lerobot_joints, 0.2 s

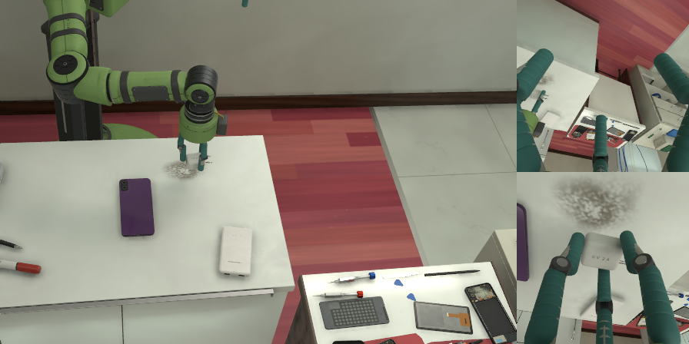R joints 74 58 -63 85 -100 101 -153, 513 -369 68, 1 0 -100, 5 100 0, 42. L joints 122 5 -86 77 -60 103 -103, 410 -47 290, 0 0 -100, 0 100 0, 102. Torso joints 776. Camera 978 -1334 1323, -20 61 -77, 89 44 13
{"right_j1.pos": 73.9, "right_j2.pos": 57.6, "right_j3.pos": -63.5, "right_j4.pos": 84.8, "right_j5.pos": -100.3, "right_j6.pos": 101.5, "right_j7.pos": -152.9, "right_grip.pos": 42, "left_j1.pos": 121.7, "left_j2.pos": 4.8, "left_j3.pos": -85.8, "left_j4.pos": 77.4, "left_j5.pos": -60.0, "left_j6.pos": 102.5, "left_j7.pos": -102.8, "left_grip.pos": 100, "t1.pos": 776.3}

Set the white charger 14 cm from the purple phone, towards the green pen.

{"right_j1.pos": 71.0, "right_j2.pos": 68.4, "right_j3.pos": -61.8, "right_j4.pos": 90.1, "right_j5.pos": -97.1, "right_j6.pos": 100.5, "right_j7.pos": -152.2, "right_grip.pos": 3, "left_j1.pos": 121.7, "left_j2.pos": 4.8, "left_j3.pos": -85.8, "left_j4.pos": 77.4, "left_j5.pos": -60.0, "left_j6.pos": 102.5, "left_j7.pos": -102.8, "left_grip.pos": 100, "t1.pos": 776.3}
